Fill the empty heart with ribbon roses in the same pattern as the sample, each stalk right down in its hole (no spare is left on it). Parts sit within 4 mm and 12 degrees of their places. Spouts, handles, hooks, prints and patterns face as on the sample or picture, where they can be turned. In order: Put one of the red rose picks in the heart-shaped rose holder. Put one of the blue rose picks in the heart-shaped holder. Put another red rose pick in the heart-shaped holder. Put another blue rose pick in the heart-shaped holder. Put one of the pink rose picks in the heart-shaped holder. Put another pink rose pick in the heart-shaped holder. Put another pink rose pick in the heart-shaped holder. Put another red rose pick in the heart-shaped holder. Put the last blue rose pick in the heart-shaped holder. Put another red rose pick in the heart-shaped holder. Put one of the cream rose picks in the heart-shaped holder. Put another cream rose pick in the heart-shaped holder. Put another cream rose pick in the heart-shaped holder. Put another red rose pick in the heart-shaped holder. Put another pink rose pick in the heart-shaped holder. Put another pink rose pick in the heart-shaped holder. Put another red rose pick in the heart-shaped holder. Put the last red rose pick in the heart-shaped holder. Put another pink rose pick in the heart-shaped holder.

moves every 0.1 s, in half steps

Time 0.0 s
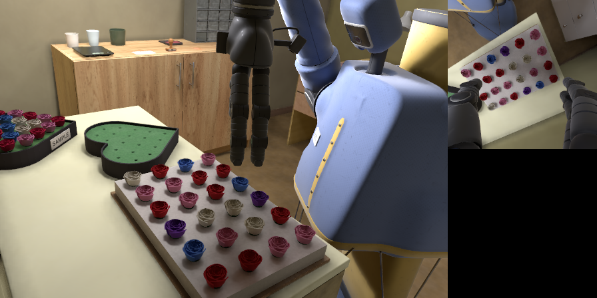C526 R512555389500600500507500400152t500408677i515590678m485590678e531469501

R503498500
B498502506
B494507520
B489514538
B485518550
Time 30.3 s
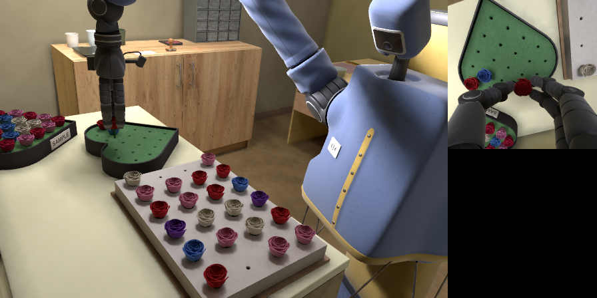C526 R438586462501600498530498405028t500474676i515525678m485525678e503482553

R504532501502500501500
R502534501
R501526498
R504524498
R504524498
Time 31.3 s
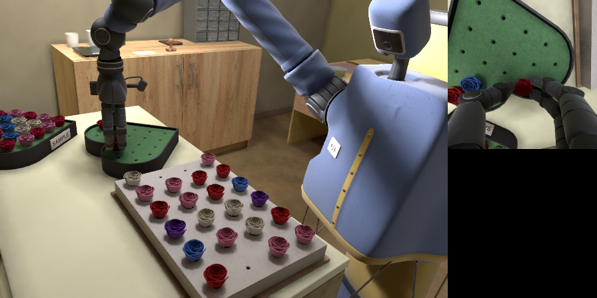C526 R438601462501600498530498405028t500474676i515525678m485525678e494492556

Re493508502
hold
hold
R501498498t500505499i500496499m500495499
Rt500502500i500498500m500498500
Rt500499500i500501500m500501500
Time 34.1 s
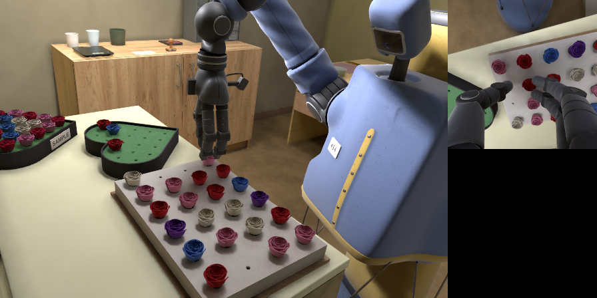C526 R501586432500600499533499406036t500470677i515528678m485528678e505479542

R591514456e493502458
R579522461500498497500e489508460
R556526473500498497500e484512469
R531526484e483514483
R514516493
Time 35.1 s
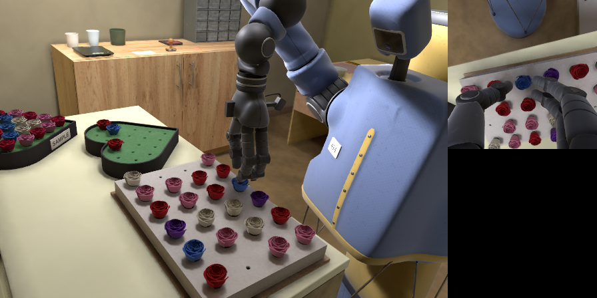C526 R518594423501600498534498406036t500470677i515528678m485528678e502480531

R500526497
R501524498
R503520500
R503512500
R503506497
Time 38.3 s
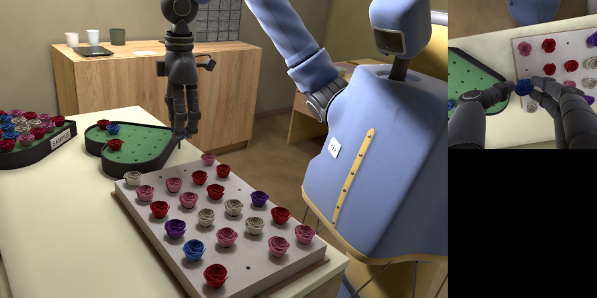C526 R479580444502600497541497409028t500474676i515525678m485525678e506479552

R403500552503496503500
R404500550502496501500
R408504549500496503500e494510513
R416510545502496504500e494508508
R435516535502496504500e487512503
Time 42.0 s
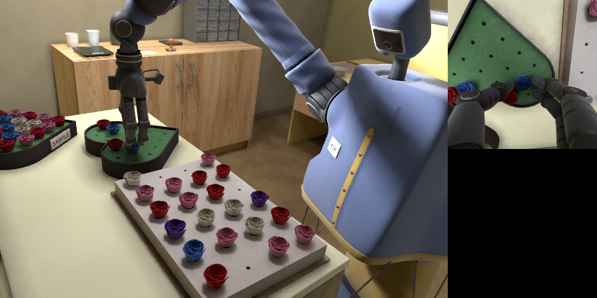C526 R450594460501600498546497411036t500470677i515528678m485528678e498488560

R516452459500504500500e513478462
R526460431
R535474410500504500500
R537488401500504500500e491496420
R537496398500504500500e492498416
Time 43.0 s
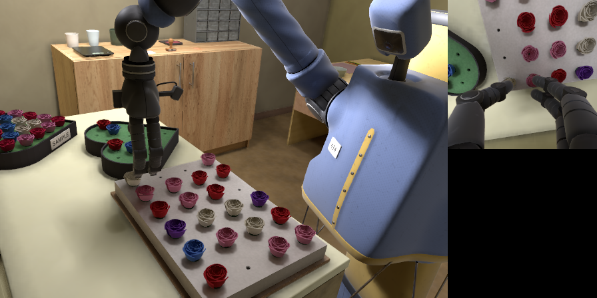C526 R466589412502600499538498408036t500470677i515528678m485528678e498485521

R518520456499504502500
R511516478497504500500
R505508491
hold
R503496500500500500500
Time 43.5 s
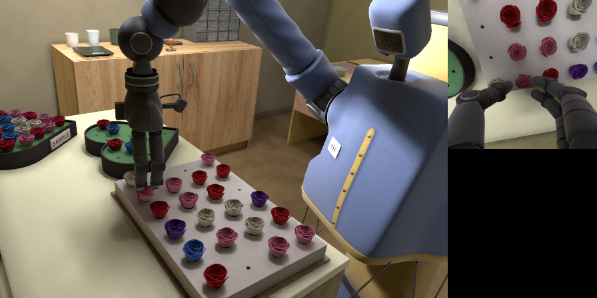C526 R468593408501600498536497407036t500470677i515528678m485528678e496487516

hold
R501504498
R501518498
R503526500
R503526500
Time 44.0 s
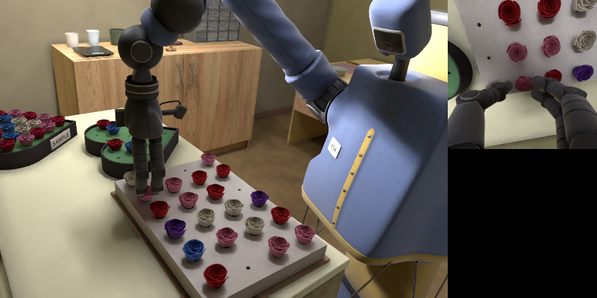C526 R468597408501600498536498407036t500470677i515528678m485528678e494489516

R504522498e491510495
R504516498
R501508498
hold
hold
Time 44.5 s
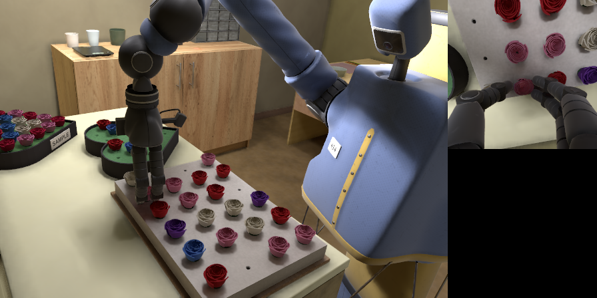C526 R468600408501600498536497407036t500470677i515528678m485528678e493491516

hold
Rt500504500i500496500m500496500
Rt500505500m500495500
R503498500t500505500i500496500m500495500
Rt500501500i500499500m500499500
Rt500504499i500498499m500497499
Rt500507497i500495498m500495498
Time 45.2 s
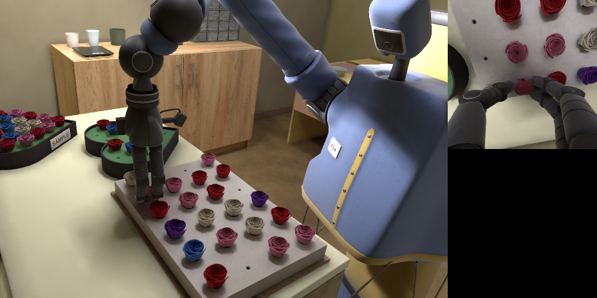C526 R468600408501600498536497407031t500473677i515526678m485526678e493491516

R503496497t500508497i500494498m500494498
R503488497
R503476500t500508498i500494499m500494498
R503460500
R502448501
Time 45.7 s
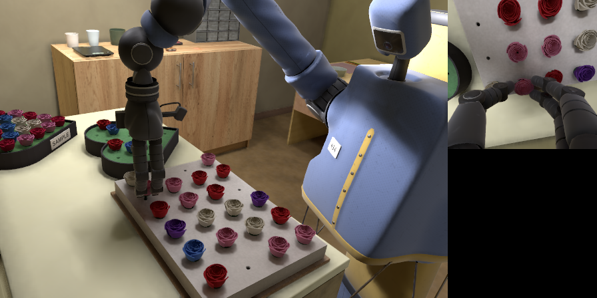C526 R468595408501600498536497407029t500474676i515526678m485525678e495489516

R493438515500498500500e526472509
R478434533502494501500
R463442558502492501500
R449460577501492498500
R441478587501492498500e505492556
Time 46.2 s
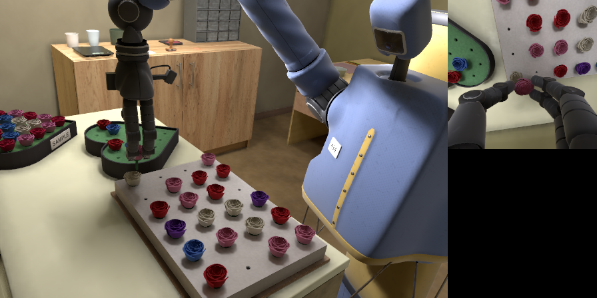C526 R460581420501600498541497409029t500474676i515526678m485525678e501482525

R440490588502492501500e505494556
R443496588502492501500e502498554
R443498588502492501500e502502551
R442496589502492501500e502502548
R442496589502492501500e501502545
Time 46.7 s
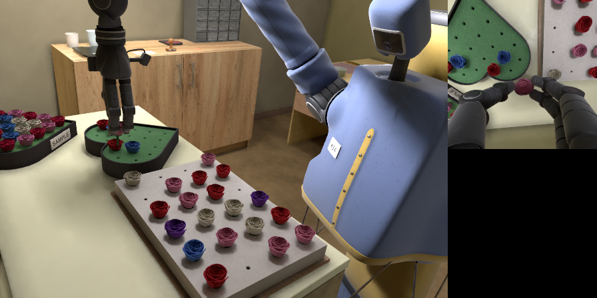C526 R443580445502600498548497413029t500474676i515526678m485525678e502481541

R442496589502492501500e501502540
R442498589502492501500e501504537
R443498588502492501500e502504533
R444498586502492501500
R448504582502492501500
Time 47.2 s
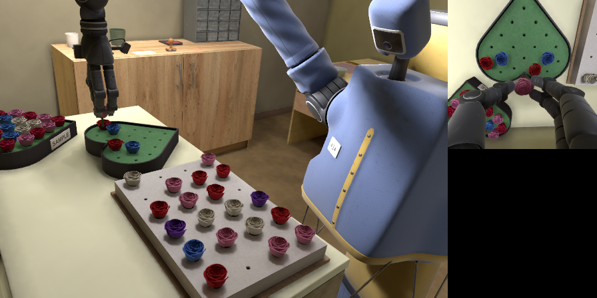C526 R427580470502600497555497417029t500474676i515526678m485525678e503482553

R454512571502492501500
R466520550502492501500
R483522527503494503500
R494512511502496501500e496504499
hold
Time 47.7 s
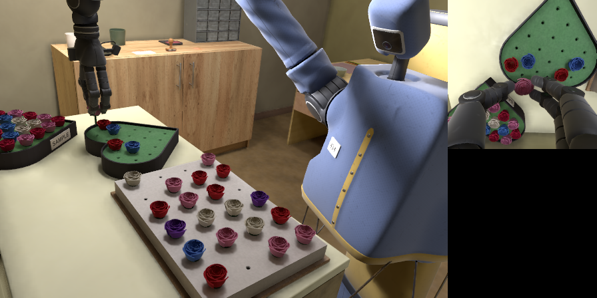C526 R419585482502600498560497420029t500474676i515526678m485525678e502484557

hold
R504496498502500501500
R501500498
R503516497
R503532497e473530517
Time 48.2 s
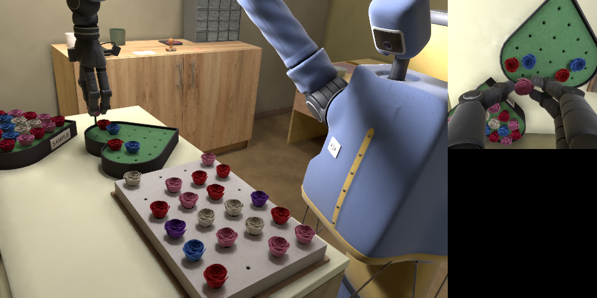C526 R419587482502600499560498420029t500474676i515526678m485525678e501484557

R501534498e469538521
R503528500e472534518
R504522498
R503520497
R501524498
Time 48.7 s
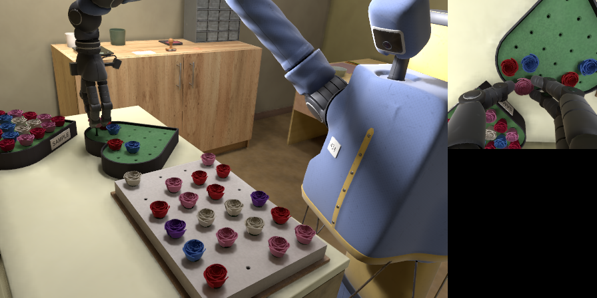C526 R419595482502600499560498420029t500474676i515526678m485525678e496491561

R501526498
R501522498
R503514500
R503506500
hold
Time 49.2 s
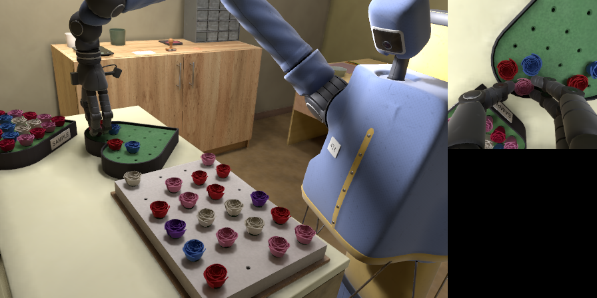C526 R419601482502600499560498420029t500474676i515526678m485525678e494494562

hold
Rt500506498i500495498m500496499
Rt500502500i500498500m500498500
Rt500499500i500501500m500501500
Rt500498500i500502500m500502500
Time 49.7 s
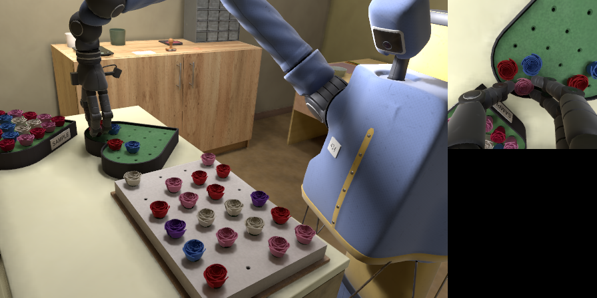C526 R419601482502600499560498420031t500473677i515526678m485526678e494494562

Rt500498500i500503500m500503500
hold
hold
Rt500499500
R503494500
R503488500t500499500
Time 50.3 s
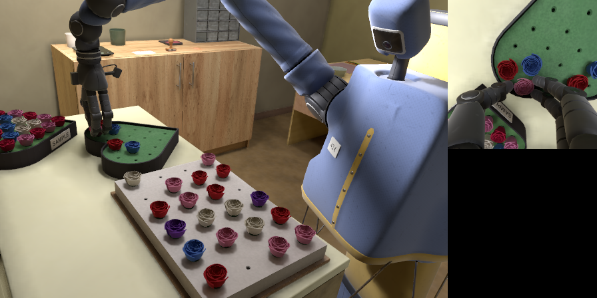C526 R419600482502600499560498420036t500471677i515529678m485528678e494494562

R501478498
R501466498
R507456495
R522448479500498500500e518476484
R542448459500496500500e522472477
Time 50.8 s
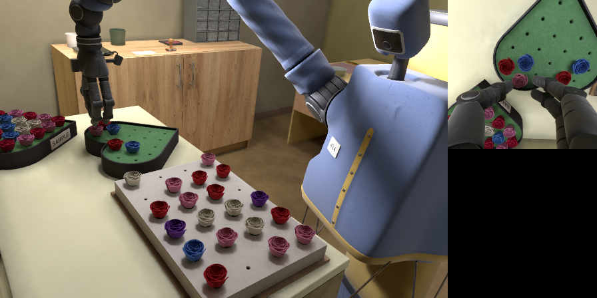C526 R422590479502600498561498421036t500470677i515529678m485528678e497489561

R558460439502496501500e515478476
R570476428500496500500e508486475
R576490423500496500500
R578498422500494500500
R579498420498494499500
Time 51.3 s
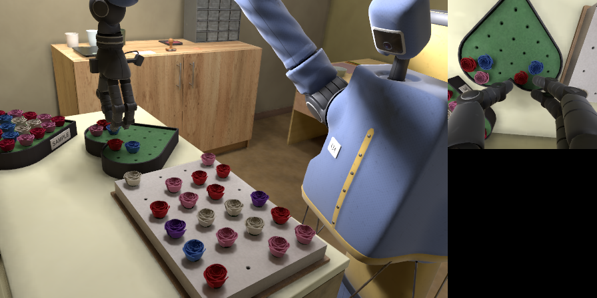C526 R441586459501600499565499424036t500470677i515529678m485528678e500485554

R579498420498496499500e497496466
R578498422498496499500e499492460
R578498422498494499500e498496459
R578498422e496500458
R578498422498496499500e496500455
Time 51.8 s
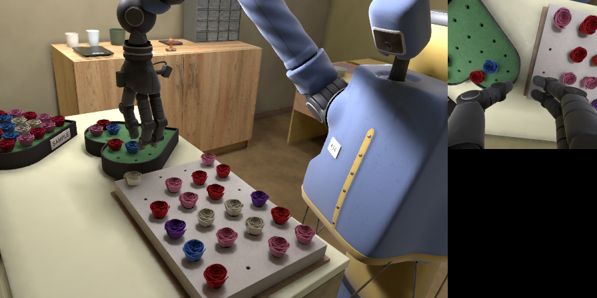C526 R461586438501600499568499426036t500470677i515529678m485528678e501482543

R578500422498494499500e495500452
R576504423e494502448
R570512428498496499500e492506450
R561522439498494499500e489510454
R543528458
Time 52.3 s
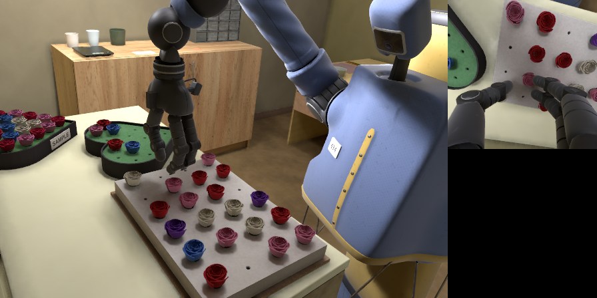C526 R479590419501600499571499430036t500470677i515529678m485528678e501482528

R525524476498496499500
R510514490
hold
hold
hold
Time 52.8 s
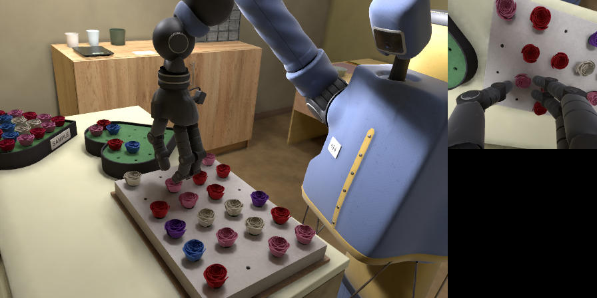C526 R481593417502600499572498431036t500470677i515529678m485528678e499484526

R501510498
R501520498
R503526500501500498500
R503524500
R503520500
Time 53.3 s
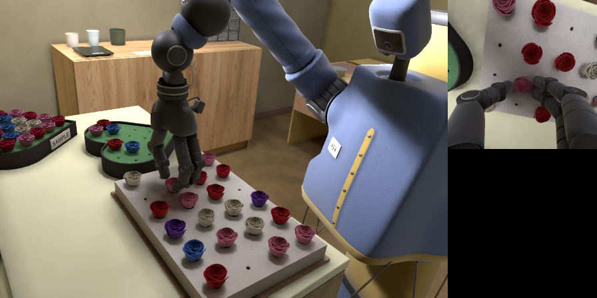C526 R481599417502600499572498431036t500470677i515529678m485528678e496486525

R503512500
R501504498
hold
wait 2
Rt500506500i500495500m500495500
hold
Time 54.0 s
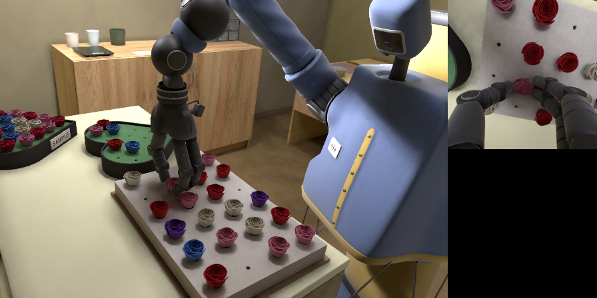C526 R481600417502600499572498431034t500471677i515528678m485528678e495488525

Rt500506500i500495500m500495500
Rt500502499i500499499m500499499
Rt500505498i500497499m500497499
Rt500508497i500495498m500494498
Rt500509497i500494498m500493498
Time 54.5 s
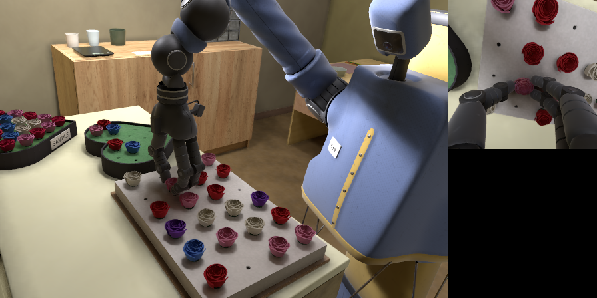C526 R481600417502600499572498431029t500475677i515526678m485526678e495488525

hold
R503492500
R503482500
R503468500e513486506
R501456498e520480504
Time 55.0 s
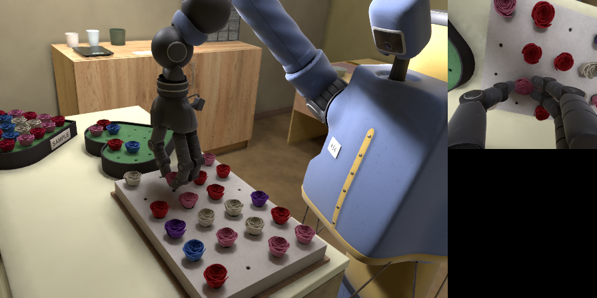C526 R481596418502600499572498431028t500475676i515525678m485525678e497486526

R498444506500496500500e522476511
R489436520500492500500e528474523
R476438542500492500500e526476537
R461450563500492500500e522480552
R451466579500490500500e516488560
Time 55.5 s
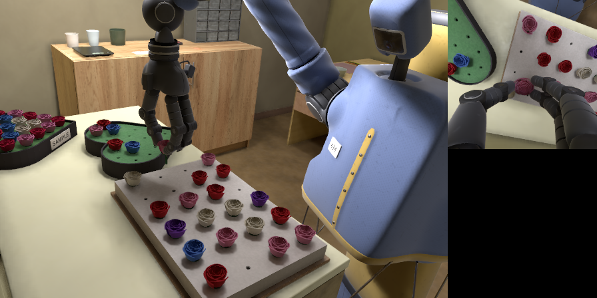C526 R474581429503600498577497436028t500475676i515525678m485525678e504479535

R448482584502490501500e510496560
R447492586502490501500e507500558
R446496585502490501500e507500555
R447498586502492501500e506504552
R448498584502492501500e507504548
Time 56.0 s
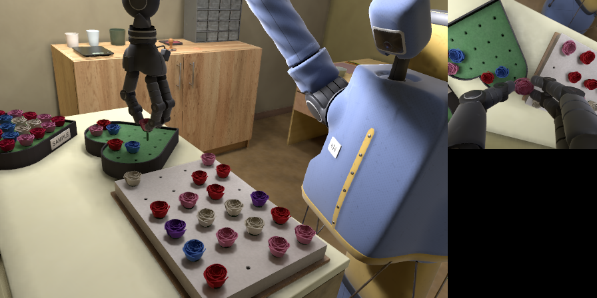C526 R459580452503600498582497443028t500475676i515525678m485525678e507479552

R447496586502490501500e509504546
R447496586502490501500e507504542
R447498586502492501500e507504539
R447496586502492501500
R447496586502490501500
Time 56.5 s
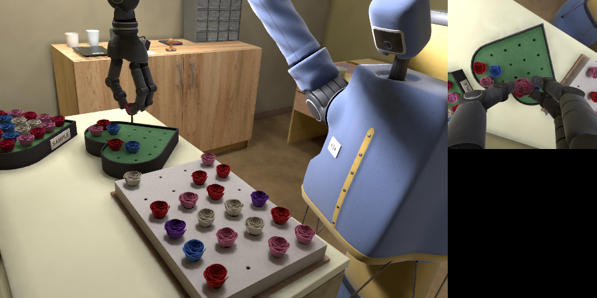C526 R444580477503600498587496451028t500475676i515525678m485525678e509480565

R447498583503490503500
R449504580503490503500e505506522
R456510572502490501500e502508520
R466516557502490501500e496510517
R478520536502492501500
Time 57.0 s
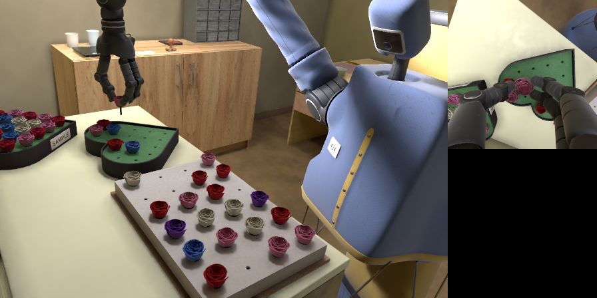C526 R432583496503600499591496459028t500475676i515525678m485525678e511482573

R490516515502494501500
R499506504
hold
R504496498502500501500
hold
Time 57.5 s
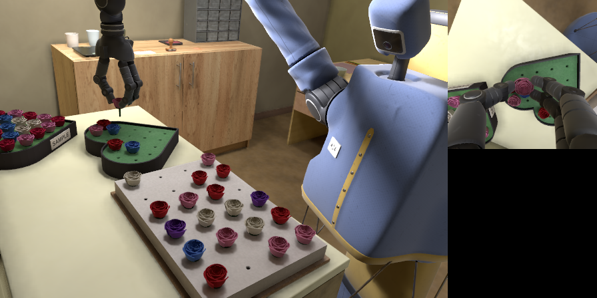C526 R431585497503600500592497461028t500475676i515525678m485525678e510483574

R501508498
R501526498
R501536498e471534520
R503532497e468540523
R501524498e475532518
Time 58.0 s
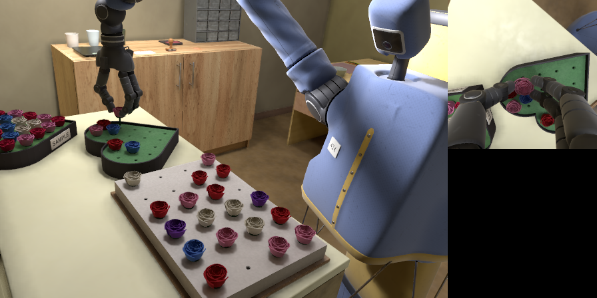C526 R431593497503600500592497461028t500475676i515525678m485525678e505488577

R503520497
R501522498
R503526500
R503524500499500502500
R501518498
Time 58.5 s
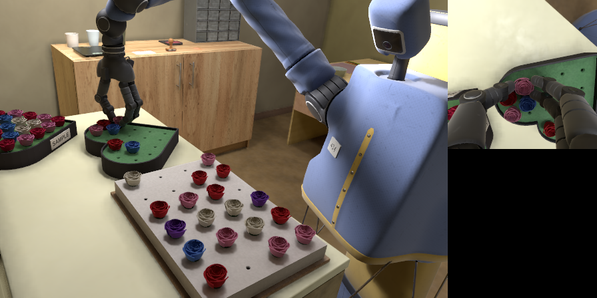C526 R431600497502600499592498461028t500475676i515525678m485525678e502492579

R501510498
hold
hold
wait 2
Rt500504499i500497499m500496499
Rt500501500i500499500m500499500
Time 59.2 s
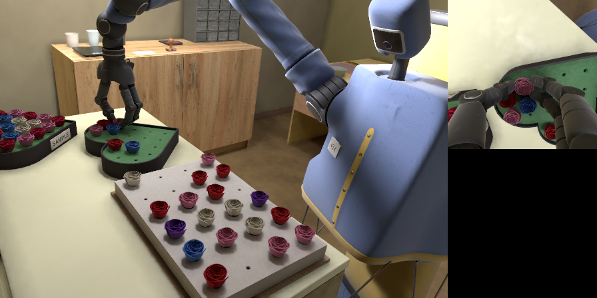C526 R431601497502600499592498461029t500475677i515526678m485525678e501493579

Rt500498500i500502500m500502500
Rt500497500i500503500m500503500
Ri500503500m500503500
hold
Rt500498500i500499500
Ri500499500
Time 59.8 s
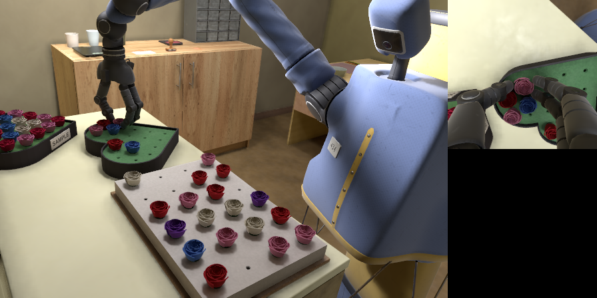C526 R431601497502600499592498461036t500471677i515528678m485529678e501493579

R503492500
R503484500i500501500
R503472500
R503460497
R509450486e514478480
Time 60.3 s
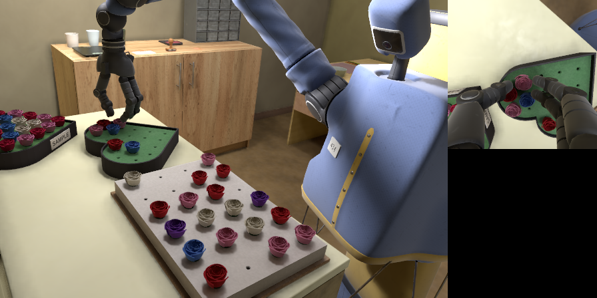C526 R431594497502600499592498461037t500470677i515529678m485529678e503491579

R522444467502498501500
R539450444
R551464426501498498500
R557482415500496497500e496486458
R558494411e493488455
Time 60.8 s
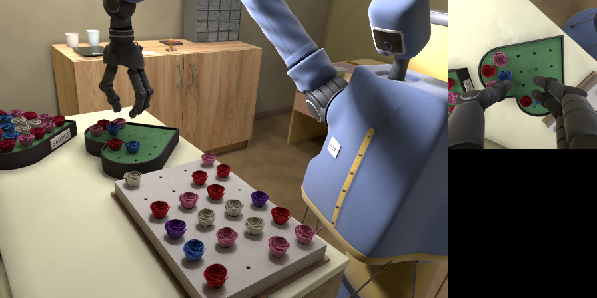C526 R443585479502600500593498464037t500470677i515529678m485529678e506484569

R560496409500498500500e490494455
R561498408e489496454
R560498409498498499500e487498453
R561498410498496499500e488498451
R562500409e488498449
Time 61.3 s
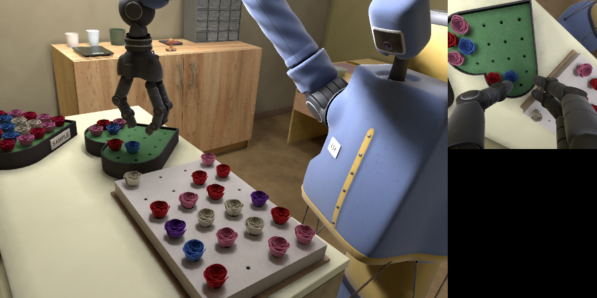C526 R458585454502600501594498466037t500470677i515529678m485529678e504481555

R560498409498498499500e489500444
R560498409498498499500e489500441
R560498409498496499500e491500438
R560498409e493500437
R560500409e495502434
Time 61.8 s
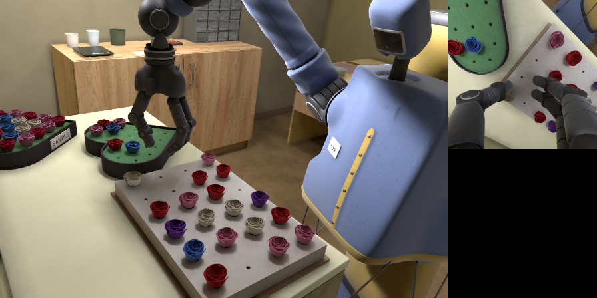C526 R474585429502600501595498468037t500470677i515529678m485529678e503480537

R561500410497498500500
R562502409497496500500
R557508415
R551520423500498500500e495510431
R538528441500498500500e492512447
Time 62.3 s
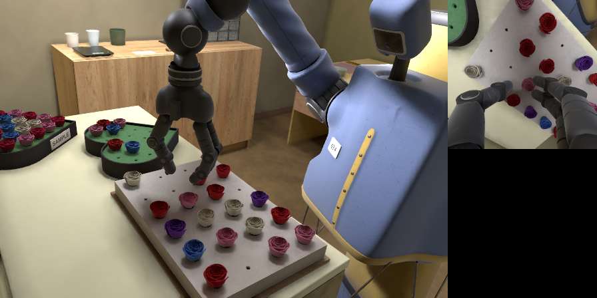C526 R489589407502600501595499470037t500470677i515529678m485529678e503481517

R525530464498496499500e486518467
R513522485
R507510495
hold
hold
hold
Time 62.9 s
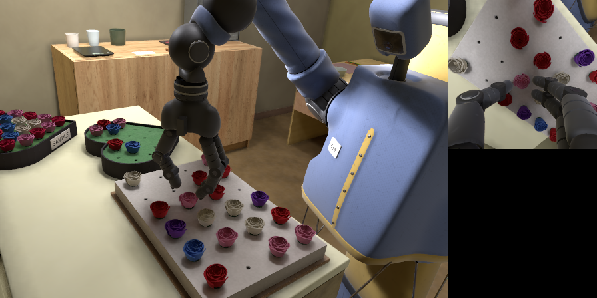C526 R491593404502600500596498471037t500470677i515529678m485529678e501483513

R500508500
R498520499
R498526499499500502500
R501524498
R503518500
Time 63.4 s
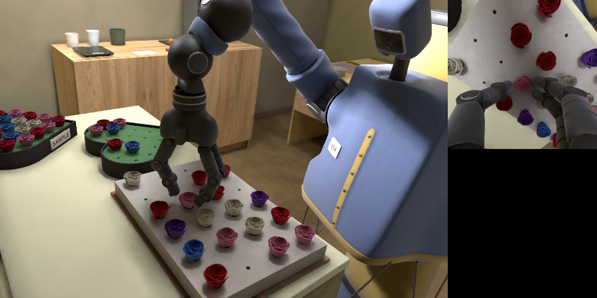C526 R490598403502600499596498471037t500470677i515529678m485529678e498486512

R503514500
hold
R503500500
hold
hold
